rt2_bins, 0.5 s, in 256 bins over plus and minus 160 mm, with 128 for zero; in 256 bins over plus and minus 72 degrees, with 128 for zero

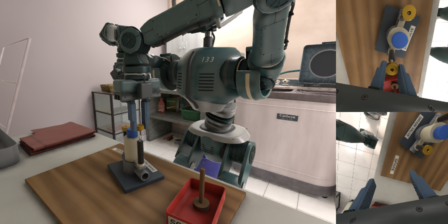R 343 -124 1027, 1 0 -100, 81 58 1, 70. L 434 58 981, -1 0 -100, -99 14 1, 23. Base. Camera 714 437 1125, -70 -68 -23, -70 72 0

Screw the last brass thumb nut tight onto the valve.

0 128 128 128 128 128 128 92 128 127 110 128 128 128 255 128 128 128
